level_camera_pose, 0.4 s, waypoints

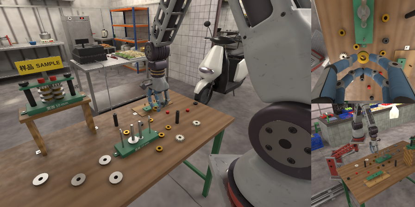R 8 360 621, 2 100 1, -64 1 77, 24, tips 19 -19 147, 18 21 146, -18 8 142, -18 -8 142. Base. Camera 516, -1 49 87, 100 2 0
R502590405502600501436501577024t500500500i500500500m500500500r500500500 B500500500

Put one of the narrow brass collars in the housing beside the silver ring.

R486591393501600501437500577009t500509497i500487496r500500501
